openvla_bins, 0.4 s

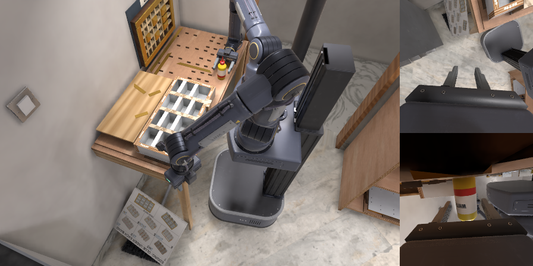R 117 -341 1423, -36 84 -41, 93 29 -22, 72. L -49 166 889, 2 56 83, 72 -58 37, 40. Base. Camera 1879, -2 -56 -83

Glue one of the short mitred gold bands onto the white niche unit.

139 92 126 128 128 128 168 128 128 128 128 128 128 92 128 128 128
